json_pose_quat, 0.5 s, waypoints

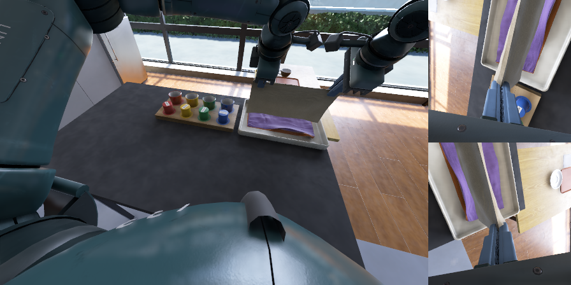R 564 -216 962, 49 0 -87, 87 0 49, 2. L 564 -15 963, 50 0 -87, -87 1 -50, 2. Base. Head 14 49. Camera 105 19 1177, 64 16 -75, 25 -97 0
{"right": {"position": [0.564, -0.216, 0.962], "rotation": [0.180, 0.683, 0.685, 0.179], "gripper": 0.002}, "left": {"position": [0.564, -0.015, 0.963], "rotation": [0.184, -0.680, 0.686, -0.181], "gripper": 0.002}, "base": [0.000, 0.000, 0.000], "head": [0.250, 0.850]}

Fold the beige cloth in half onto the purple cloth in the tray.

{"right": {"position": [0.648, -0.229, 0.948], "rotation": [0.224, 0.670, 0.672, 0.222], "gripper": 0.000}, "left": {"position": [0.647, -0.028, 0.948], "rotation": [0.228, -0.664, 0.676, -0.224], "gripper": 0.001}, "head": [0.253, 0.849]}
